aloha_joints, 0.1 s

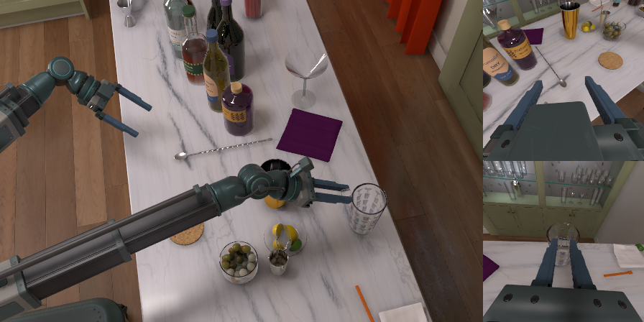R joints -14 180 186 -33 -33 -143, 1005 2 184, 89 -8 -46, -8 -100 1, 22. L joints 41 3 26 54 -74 -79, 547 356 159, 72 -41 -56, -49 -87 0, 80. Torso joints 715. Camera 691 -594 1343, 7 54 -84, 98 -20 -5
[0.716, 0.003, 0.026, 0.945, -1.289, -1.376, 1.00, -0.250, 0.180, 0.186, -0.568, -0.574, -2.501, 0.27, 0.715]

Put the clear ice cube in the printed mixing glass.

[0.716, 0.003, 0.027, 0.945, -1.289, -1.377, 1.00, -0.238, 0.195, 0.201, -0.526, -0.591, -2.545, 0.21, 0.715]
